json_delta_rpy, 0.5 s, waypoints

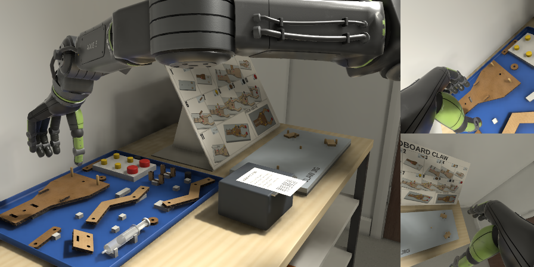R 422 62 361, 0 0 -100, 100 0 0, 96, tips 15 -12 123, 21 106 124, 4 106 125, -13 107 122, -28 104 102. L 370 690 130, -1 -1 -100, -84 -55 1, 64, tips 15 -7 125, 21 -87 126, 4 -87 125, -12 -87 122, -27 -89 109. Base. Camera -465 675 450, 90 -28 -33, -29 -96 0

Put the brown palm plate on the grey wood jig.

{"right": {"position": {"x": -0.5, "y": 0.4, "z": 0.1}}, "left": {"position": {"x": 19.1, "y": 70.2, "z": -74.2}, "rotation": {"roll": 0.4, "pitch": -0.2, "yaw": 7.4}, "thumb": {"thumb_x": 0.1, "thumb_y": 0.3, "thumb_z": 0.0}, "index": {"index_x": 0.0, "index_y": -0.2, "index_z": 0.0}, "middle": {"middle_x": 0.0, "middle_y": -0.1, "middle_z": 0.0}, "ring": {"ring_x": 0.0, "ring_y": 0.2, "ring_z": 0.0}}, "base": {"forward": 0.0, "left": 0.1, "turn_left": 0.0}}
